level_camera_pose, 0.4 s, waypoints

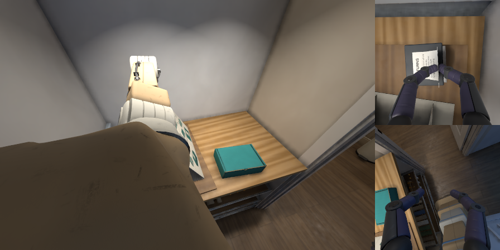R 392 373 -15, 41 91 11, -11 17 -98, 54, tips 0 -36 146, 0 34 146. L -318 557 585, -33 92 -20, -35 8 94, 0, tips 0 8 144, 0 -6 145. Base. Head 72 41. Camera 688, 0 66 75, 100 0 0
R598593246541591511489517402054t500500500i500500500 L421639396467592480465508594000t500500500i500500500 B500500500 E500500

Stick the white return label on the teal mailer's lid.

L423630388466593483465504594000t500498499i500503499
